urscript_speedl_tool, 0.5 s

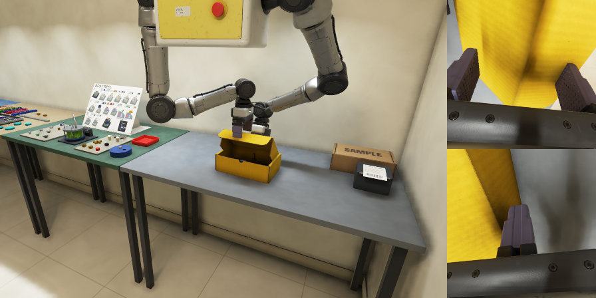R 164 429 1113, -12 97 -23, 45 26 86, 0. L 84 318 1007, 0 100 0, -46 0 -89, 94. Base. Camera 503, 1 37 93, 100 -2 0

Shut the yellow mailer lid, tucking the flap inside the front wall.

speedl(in_tool([0.000, -0.013, 0.031, 0.00, 0.00, 0.00]), a=5) # right
rq_move(255) # right
speedl(in_tool([0.001, -0.004, 0.072, 0.02, 0.00, 0.00]), a=5) # left
rq_move(33) # left
set_base([0.000, 0.000, 0.000])
